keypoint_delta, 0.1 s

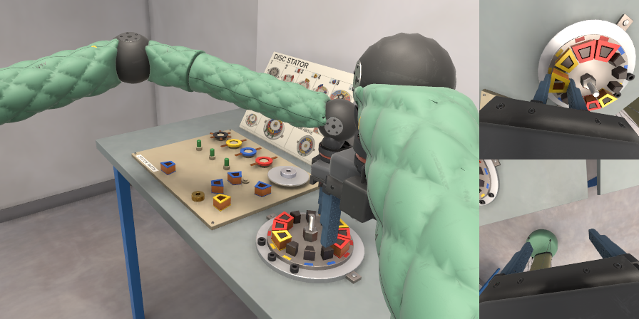R 150 313 382, 0 100 0, 57 0 -82, 110. L 208 515 820, 0 100 0, -64 0 -77, 31. Camera 1437, 1 44 90, 100 -2 0

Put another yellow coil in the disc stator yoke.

R501500499499501501499501501 L501501499506499509493499493
